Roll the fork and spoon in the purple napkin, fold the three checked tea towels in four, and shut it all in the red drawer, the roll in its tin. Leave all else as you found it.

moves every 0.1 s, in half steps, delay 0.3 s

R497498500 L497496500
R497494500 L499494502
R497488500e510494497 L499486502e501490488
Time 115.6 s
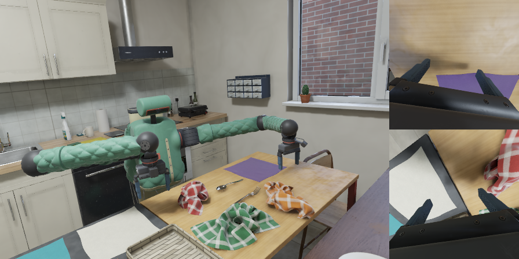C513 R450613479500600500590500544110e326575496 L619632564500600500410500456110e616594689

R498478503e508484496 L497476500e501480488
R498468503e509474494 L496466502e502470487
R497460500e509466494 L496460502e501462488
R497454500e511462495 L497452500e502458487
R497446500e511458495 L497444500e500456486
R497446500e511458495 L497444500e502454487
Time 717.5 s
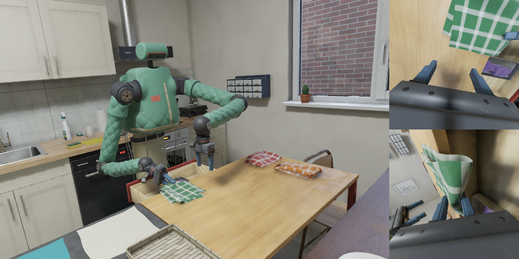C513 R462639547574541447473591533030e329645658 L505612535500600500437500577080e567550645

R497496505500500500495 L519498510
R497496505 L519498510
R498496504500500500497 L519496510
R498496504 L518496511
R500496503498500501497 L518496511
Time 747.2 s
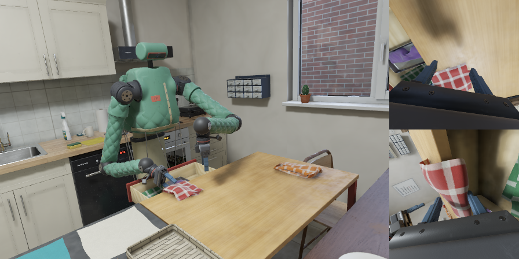C513 R463640545574541447473591533060e333646659 L506614541499600500510500400077e558583654

hold
hold
R502496506 L504496505
hold
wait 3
R500496503500500500497 L508496506500504500500
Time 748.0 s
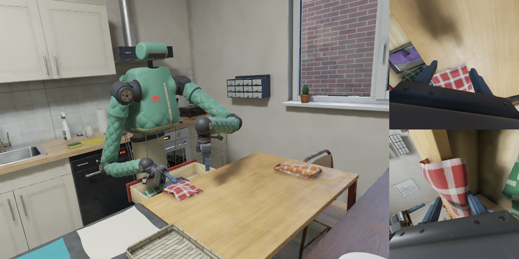C513 R464640546574541447473591533060e333646659 L506614541499600500509500400077e558583654

R500496503500500500494 L516494510500508500500
R498494504 L522494510499510498500
R498494504500500500497 L521494508499510498500
R498496504 L521494508500510500500
R498496504500500500497 L521492508500510500500
R498494504 L521492508500508500500
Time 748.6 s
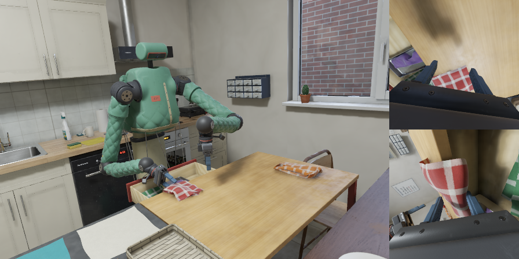C513 R464640546574541447473591533054e333646659 L509614542500600500504500400077e560582656

R498494504500500500496 L521494508500508500500
R498494504 L522494510500510500500e512488505
R498494504500500500496 L522494510500510500500e512488505
R498496504 L521494508500510500500e510490505
R498496504497500500496 L519496510500508500500
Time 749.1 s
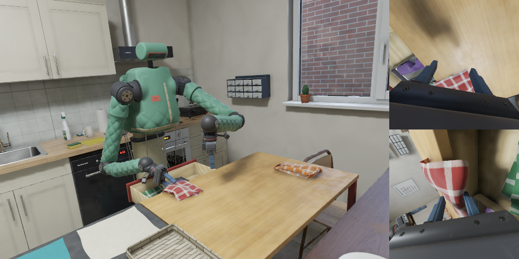C513 R463639546574541447473590533044e333646660 L515613544500600500496500400077e563580658

R498496504 L519496510500508500500
R498496504500500500496 L519496510500510500500
R498496504 L521496508500510500500
R498496504500500500496 L521496508500510500500
R497496505 L521496508500508500500
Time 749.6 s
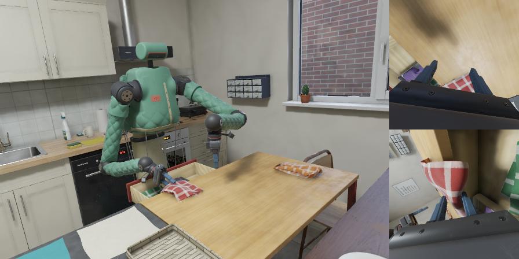C513 R463639547574541447473591533036e332646660 L521612545500600500487500401077e567578661

R497496505500500500496e499502490 L522496510500508500500
R498496504e501502489 L522496510500510500500
R498496504500500500496e503502492 L519496510498510501500
R498496504e506500495 L519496510498510501500
R498498504500500500496e503500495 L521496508500508500500
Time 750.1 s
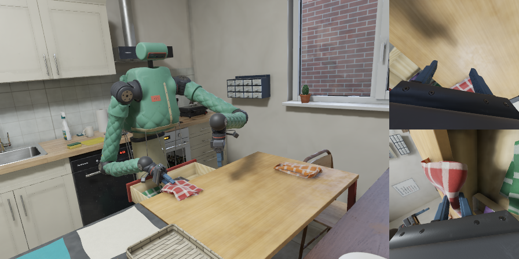C513 R462638547574541447473591533024e331646661 L525612547500600500479500402077e570577664

R498496504e505502493 L521496508500508500500
R498496504500500500497e505502493 L521496508500510500500
R498496504e506502495 L521496511500510500500
R498498504500500500497e506502495 L519496510500510500500
Re505504493 L521498508500510500500
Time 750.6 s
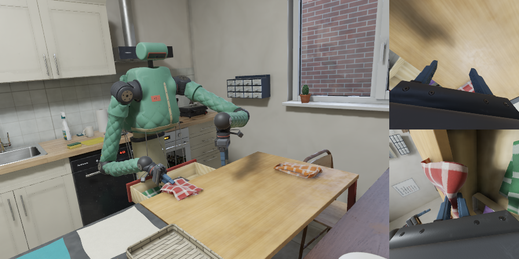C513 R462638548574541447473591533016e331645661 L531612548500600500471500404077e573575666

R500498503500500500497 L521498508500508500500
L522498510500508500500
R500496503498500501497 L522498510500510500500
L519496510499510498500
R498498504500500500496 L519496510499508498500
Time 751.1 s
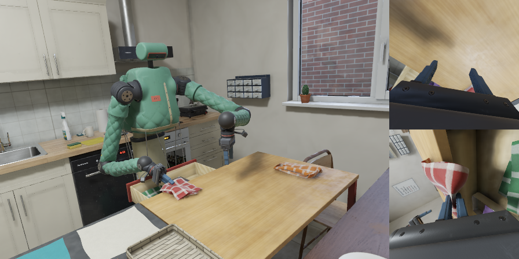C513 R461638548574541447474590533011e330645661 L537612550500600500462500407077e576574669

R498498504500500500504 L521496508500508500500
R500498503500500500492 L521498508500510500500
R500496503 L521498508500510500500
L521498508500508500500
L518496508500508500500
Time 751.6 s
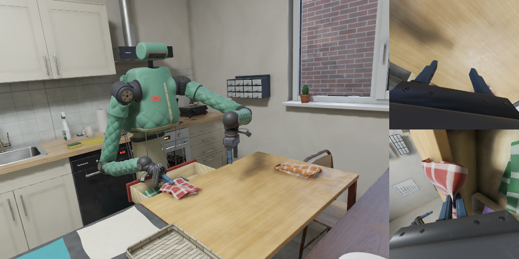C513 R461638548574541447473590533010e330645661 L543612552500600500454500411077e578572672

L514496507500506500500
L510496505500504500500
L507496505500504500500
L504498505
hold
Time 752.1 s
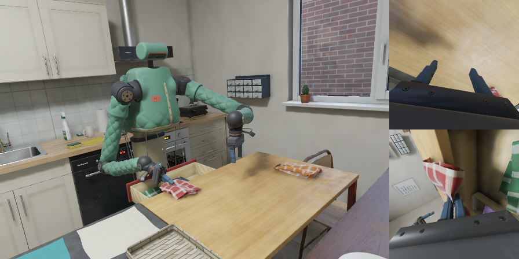C513 R461638548574541447473591533005e330645661 L548612553500600500447500415077e580571674

hold
hold
R497500505
R492498509503500503500
R491498511 L500496503
R489496512505500503500
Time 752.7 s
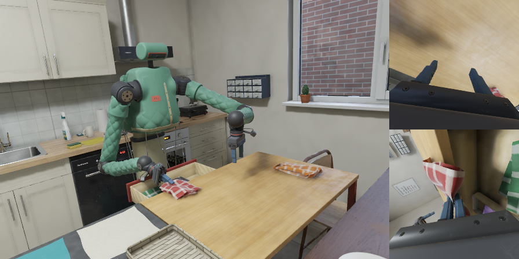C513 R461638548574541447473591533005e330645661 L549612554500600500446500416077e581571675

R488494516505500503500
R485492519505500506500e497498497
R480492526511500509500e496498495
R475492532516500512500e496498493
R472494535519500515500e495498491
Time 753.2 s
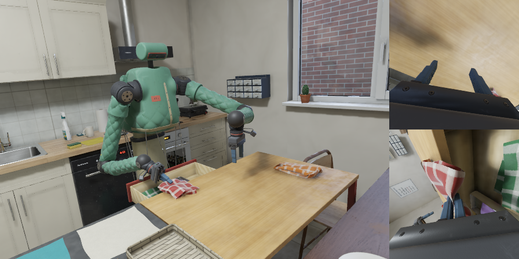C513 R459638550574544448472589535005e329645663 L549612554500600500446500416077e581571675

R474496534517500517500e497498487
R475504532519500515500e497498481
R475510530520500517500
R476514527520500517500
R477514528521500518500
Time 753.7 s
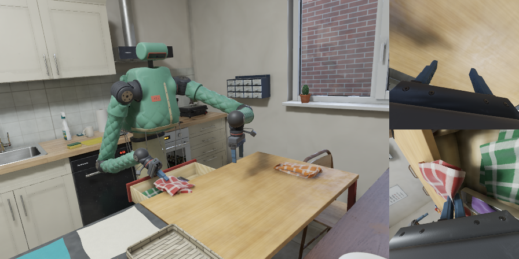C513 R452636559567559455462580547005e325643663 L549612554500600500446500416077e581571675

R477514528521500518500
R477514528520500517500
R478518527520500517500
R481520524521500518500e507502462
R483520523523500520500
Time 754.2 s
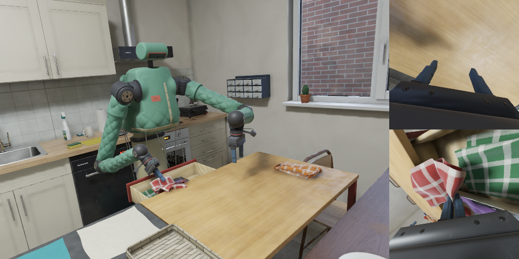C513 R446641566557576468451562561005e324643660 L549612554500600500446500416077e581571675

R482520521521500518500
R483520523523500517500
R481522524524498519500 L500496503
R481526524526498520500e500494442
R481528524527500522500e484484424 Le499494496
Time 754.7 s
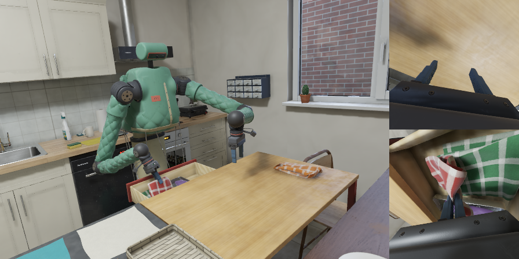C513 R441646572544588484443541571005e324643654 L549612554500600501446500416077e581571675

R483524520524500521500e480478419
R486520518520500517500e482478425
R490514516516500512500e487482437
R492510512512500511500e495488454
Re503494473
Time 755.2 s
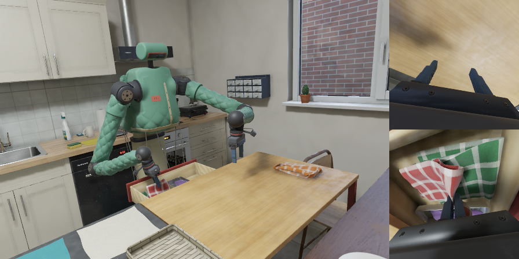C513 R436653577529596503438516577005e321640641 L549612554500600500446500416077e581570675

hold
hold
R500498503
hold
R500498503
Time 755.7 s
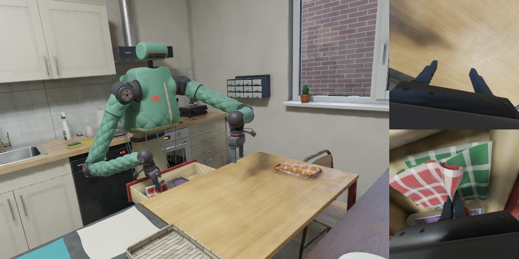C513 R434657579520597514437502578005e317636632 L549612554500600500446500416077e581570675

R500498503
hold
R500498503
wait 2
R498500504e498496483
R497500505e490488474
R497500505e485484471
R495502507502500499500e486484472
R494504508e483484475
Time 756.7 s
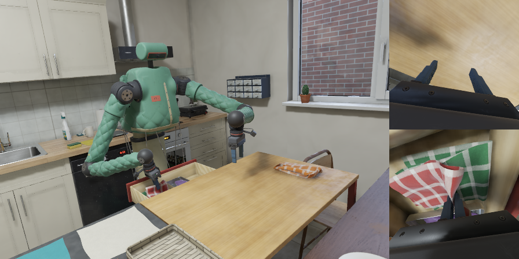C513 R434657580519597514437502578005e317636632 L549612554500600500446500416077e581570675

R494506511e485484476
R494504511e485482476
R494504511500500500510e486484478
R492504512500498500505e491490487
R492502512500500500513e497496497
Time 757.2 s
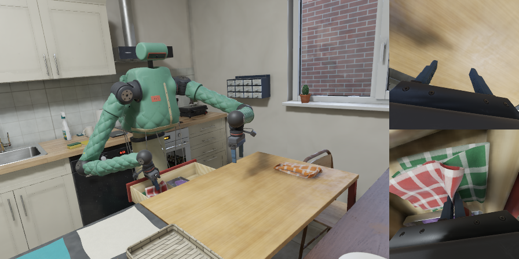C513 R433659581520597514437502578005e310630626 L549612554500600500446500416077e581570675

R492498512e501500502
R491498511500500500510
R491500511
R494498511
R495490510
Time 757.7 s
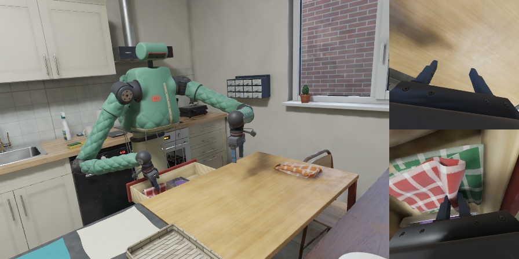C513 R431660584520597514437502578026e306627625 L549612554500600500446500416077e581570675

R495480507
R495476507
R495476507
R497476505
R498474504499500498506
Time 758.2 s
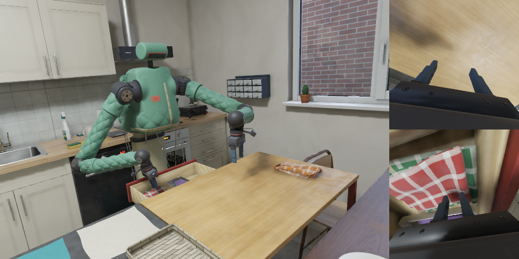C513 R429658585520597514437502578026e304626627 L549612554500600500446500416077e581570675

R503470495489500491500
R510464484477500483512
R513464481473500478500
R514462480472500477506
R513462478470500475500
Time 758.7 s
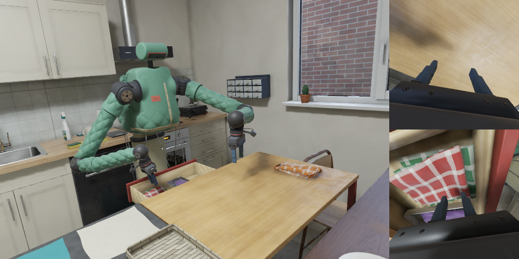C513 R429652585523597511437506577032e302625626 L549612554500600501446500416077e581570675

R513460478472500477506
R513460478470500475500
R511462479472500477504
R510464484474500480500
R509468486480500483500e494500521
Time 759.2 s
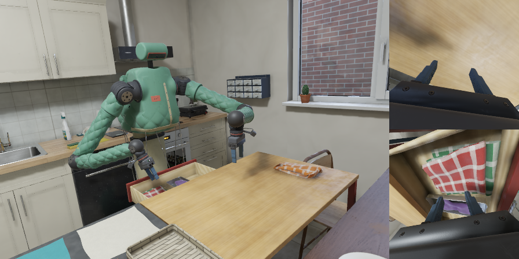C513 R433641579544588485442541570050e296623634 L549612554500600500446500416077e581570675

R506478489485502486500e498500513
R505482493489502491500e499502508
R502490499493500495500e505504503
R501494502496500498503e506504498
R500498503500500500500e506504492
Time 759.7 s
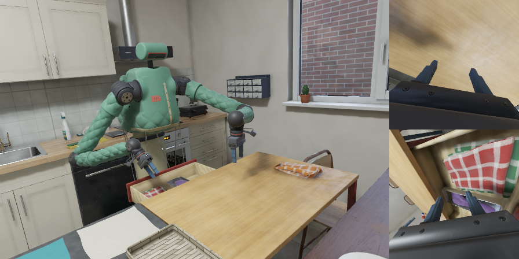C513 R435634574557576469451562561054e292621642 L549612554500600500446500416077e581570675

hold
hold
hold
R503498500497500497500 L512498505498496501500
R506498498495500497500 L526498509498494501500
R509500495495500497500 L540498513500492500500
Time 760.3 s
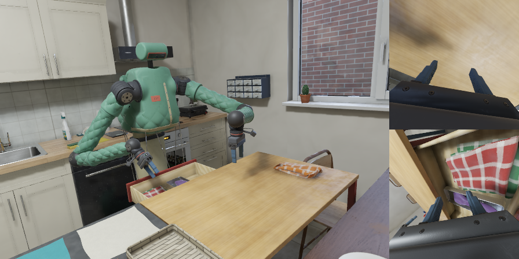C513 R435633574558575467452564560057e292621644 L549612554500600500446500416077e581570675

R509500492493500495503 L546500513500490500500
R511500488491500492500 L561502515500486500500
R514502485489500491505 L571502517500482500500
R515502484488500489500 L580500518499480498500
R515500484488500489500e513510502 L577500518499482498500e513490518
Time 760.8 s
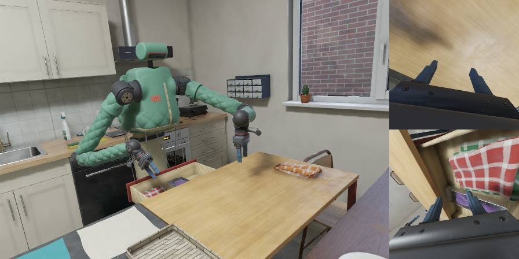C513 R436634572560572465453567558057e293622646 L555612555500600500450500413077e583570678

R514500485488500492500e514510501 L578502519500482500500
R515502484488500492504e518514505 L580500518500480500500
R517502486488500489500e524520516 L577502518500482500500
R515500487488500489500e530524525 L575500519500482500500
R512500487489500491500e534526526 L577500521499482498500
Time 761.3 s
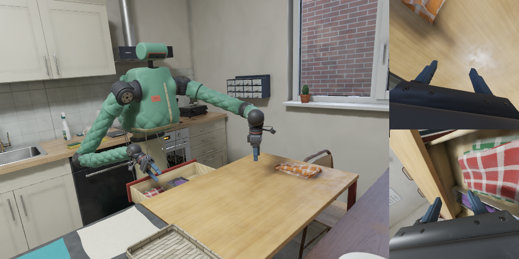C513 R440635567566562458459577549062e295624649 L577614559500600500466500406077e587568685

R514500485489500491504e535526525 L578500519499482498500
R515502484488500489500e537528524 L580502518500480500500
R514500485488500492500e535524522 L575502516500482500500
R511500488491502492500e534522521 L564502516499484498500
R509500489492502494500e531520518 L553500515499488498500
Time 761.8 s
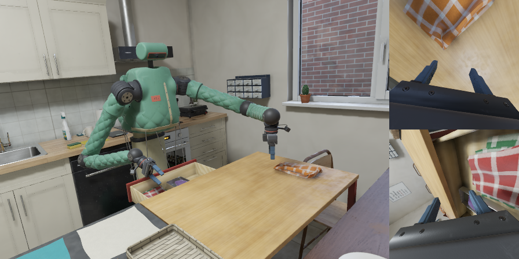C513 R444636563571551452466585541070e301629657 L598615563500600500483500401077e590566690

R506500492493500495500e529520515 L539500511500490500500
R503498495495500497503e526516512 L531498508500492500500
R500498497497500497500e518512505 L514498504
R500498500e511506498
hold
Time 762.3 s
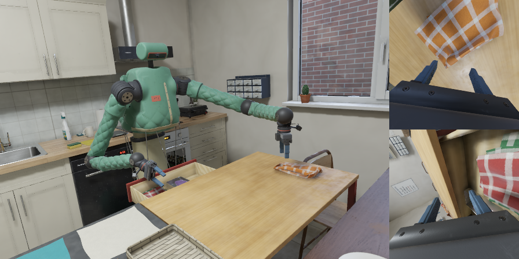C513 R447636559574543448472590534070e308634664 L614616566500600500496500400077e591565691

hold
hold
hold
hold
hold
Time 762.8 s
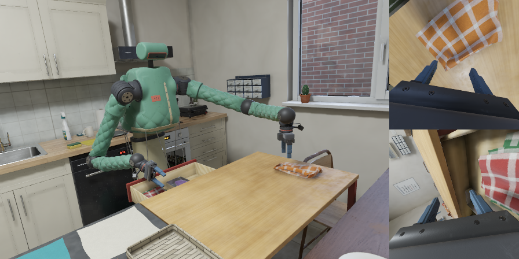C513 R448637558574541447473591532073e309635665 L617616567500600500499500400077e591564691

R497496500 L497496500
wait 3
L504500505500494500500
L508506506500486500500
L512510508500480500500
L516514510500478500500
L523518511499472498500
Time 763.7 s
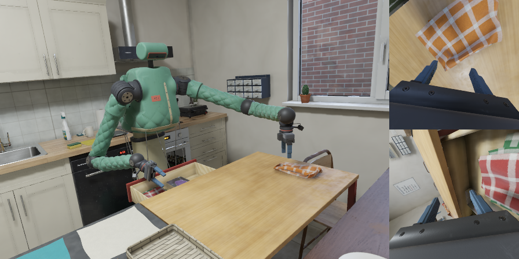C513 R448636558574541447473591532073e309635665 L617616567500600500500500400077e591565691

L529522515499466498500
R498498501 L530524516500462500500
L530526516500460500500
L529526515500462500500
L527524513500464500500
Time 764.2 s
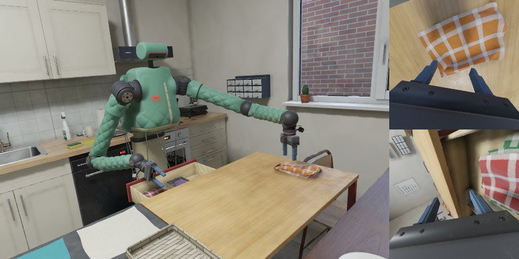C513 R448636558574541447473591532073e309635665 L623621569500600499524499403077e591567692

L518520508500476500500
L507518505
L500516503500498497500
L500518503500498497500e495502486
L501518502500498500500
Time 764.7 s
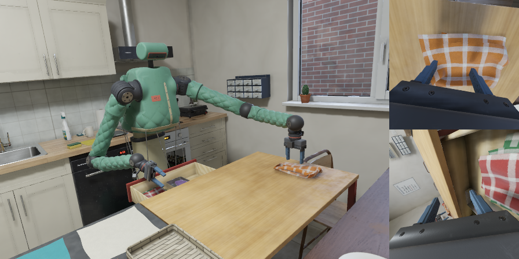C513 R448636558574541447473591532073e309635665 L630629572499600500554500416077e589571692

L503516503
L500514503500498500500
L500512503
L498508501
L500504500
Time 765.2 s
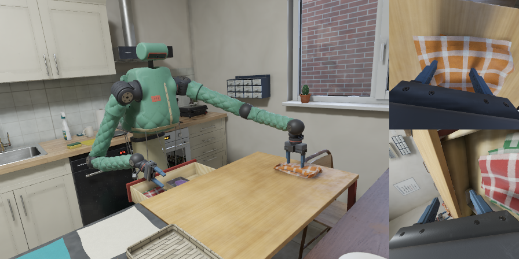C513 R448636558574541447473591532073e309635665 L631634573500600500555500417077e589572692

hold
hold
hold
hold
hold
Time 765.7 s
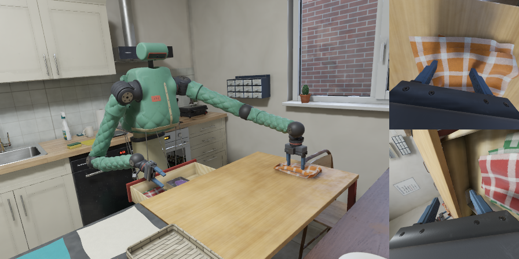C513 R448636558574541447473591532073e309635665 L632637573500600500556500417077e588573692

L498498504
L497500503
L498502501
L498502501
L498502501
L498502501
L494502500500502500500
L486502493500508500497
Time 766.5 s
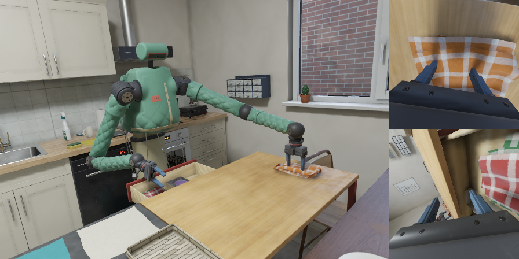C513 R448636558574541447473591532073e309635665 L631638573500600500556500417077e588574692

L478502490500512500490
L474502488499516498500
L474502488497518500509
L471502485498518501500
L470502484500518500500
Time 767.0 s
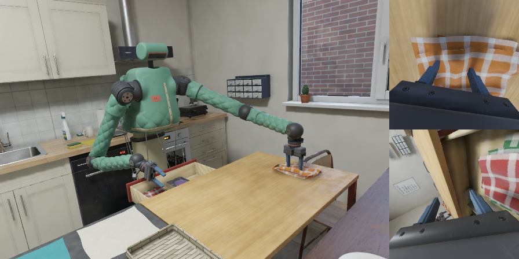C513 R448636558574541447473591532073e309635665 L629638571500600500551500414067e587574691

L467502484500520500500
L467502484500520500500
L467502484498522501500
L466502482497522500500
L463502482499524498500
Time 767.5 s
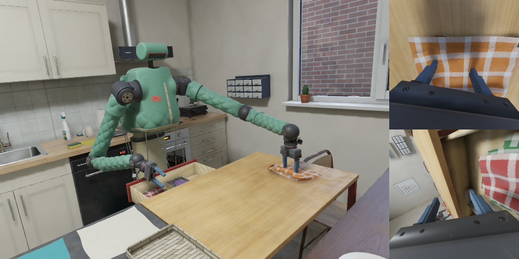C513 R448636558574541447473591532073e309635665 L622639567500600500535500406076e586574689

L463502482500524500500
L462502480498526501500
L459502480498526501500
L459502480500526500500
L457502479500528500500
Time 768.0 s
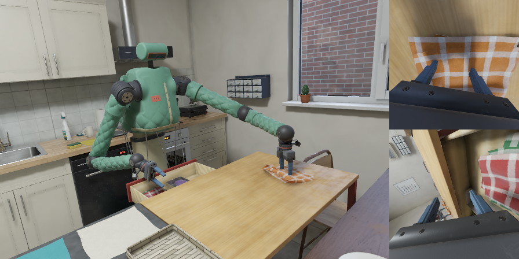C513 R448636558574541447473591532073e309635665 L614638563501600500517500401076e585575686

L457502479498528501500
L456502477498528501500
L456502477498528501500
L455502479500530500500
L455502479500530500500
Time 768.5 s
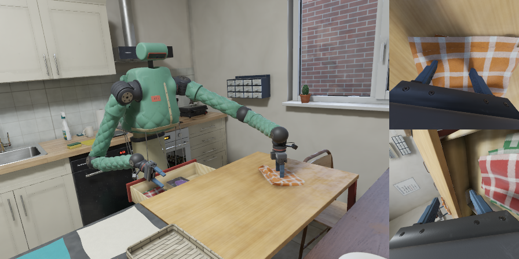C513 R448636558574541447473591533073e309635665 L603638557500600500490500401076e582575682

L453502477498530501500
L453502477498530501500
L453502477500532500500
L453502477500532500500
L452502476498532501500
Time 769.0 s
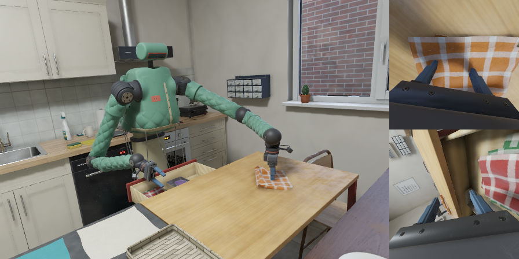C513 R448636558574541447473591533073e309635665 L592638550500600500464500407076e580576677

L452502476498532501500
L452502476500532500500
L449502475500534500500
L450502477498534501500
L451502477500534503500
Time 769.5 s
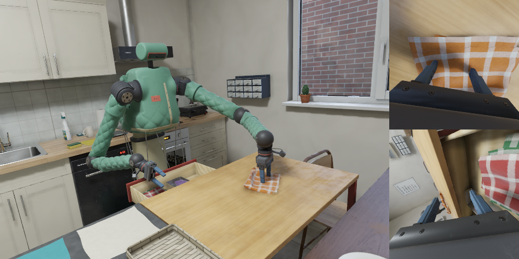C513 R448636558574541447473591533073e309635665 L581638544501600500439500421076e576576671

L452502476501532502500
L451502474500532500500
L449502475498534501500
L449502475498534501500
L452502478500534500500
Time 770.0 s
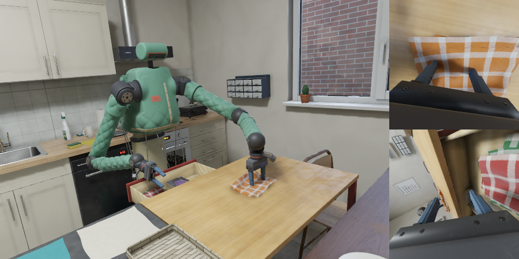C513 R448636558574541447473591533073e309635665 L569638537501600500418501442076e571575664

L451502477500534500500
L461502483498526501500
L481502493
L494502500
hold
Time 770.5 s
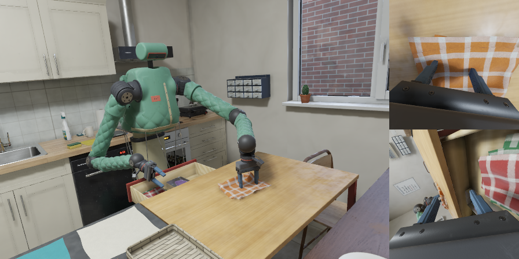C513 R448636558574541447473591533073e309635665 L556638530501600500405501469076e566574657

hold
L487502498500508500500
L470502487500520500500
L456502477500530500500
L450502477501532502500
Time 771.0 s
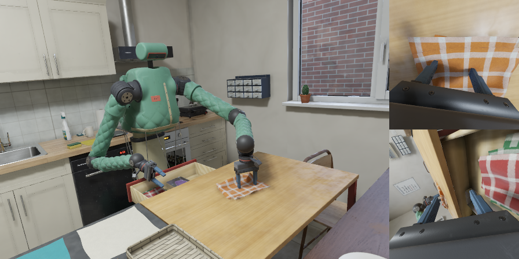C513 R448636558574541447473591533073e309635665 L555638529500600500404500472076e565574656

L447502480501532502500
L449502484500532500500
L446502486498532501500
L447502491498532501500
L444502491500532500500
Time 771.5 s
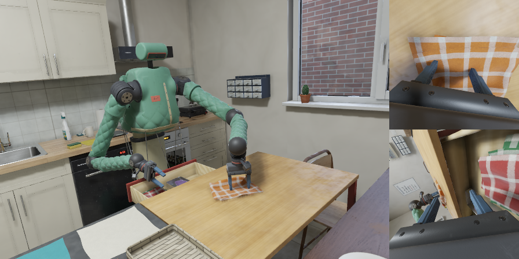C513 R448637558574541447473591533073e309635665 L543638523501600500400501498076e560573649

L441502490500530500500
L442502495500530500500
L444502496500530500500
L444502496501528502500
L444502496501528502500
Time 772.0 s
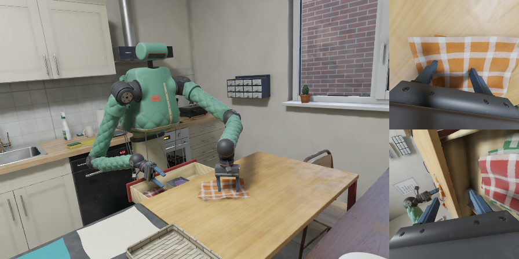C513 R448636558574541447473591533073e309635665 L529638520501600500403501526076e555573644

L443502499500528500500
L442502500498528501500
L445502501498526501500
L443502502500526500500
L444502503501524502500
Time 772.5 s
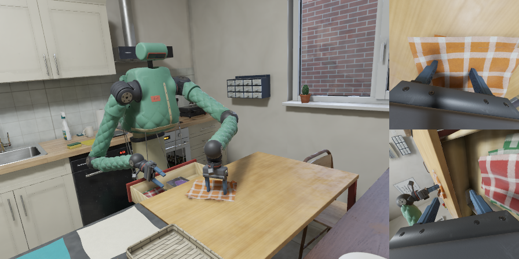C513 R448637558574541447473591533073e310635665 L516638519501600500412501548076e550574641

L446502505501524502500
L446502505500524500500
L447504506500524500500
L450502507500522500500
L450502507500520500500
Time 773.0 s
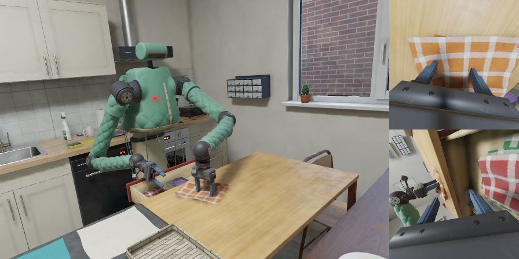C513 R448636558574541447473591533073e310635665 L503638518500600500425500566076e545574638

L450502507501520502500
L453502510501518502500
L454502508500518500500
L457502508500516500500
L455502510500514500500
